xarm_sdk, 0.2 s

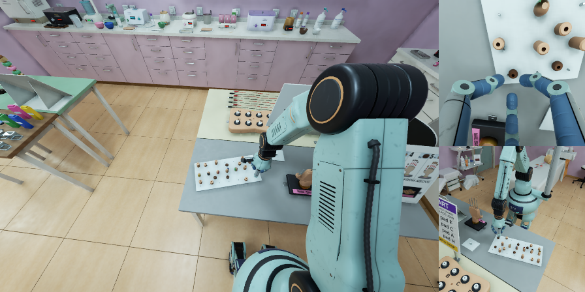R 410 46 65, -1 0 -100, 93 -37 -1, 27, tips 0 -21 147, 18 11 147, -19 11 146. Base. Camera 45 216 763, 59 5 -81, 9 -100 0
arm.set_servo_cartesian([410.3, 46.4, 64.7, -179.4, 0.2, 68.6])
arm.set_gripper_position(161)
arm.move_thumb(0.0, -21.4, 146.7)
arm.move_index(18.3, 10.9, 146.6)
arm.move_middle(-18.7, 10.9, 146.3)
base.move(0.0, 0.0, 0.0)

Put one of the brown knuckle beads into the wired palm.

arm.set_servo_cartesian([411.3, 46.5, 59.7, -179.5, 0.1, 68.6])
arm.set_gripper_position(164)
arm.move_thumb(0.0, -22.1, 147.0)
arm.move_index(18.6, 11.1, 146.7)
arm.move_middle(-18.9, 11.2, 146.4)
base.move(0.0, 0.1, 0.0)
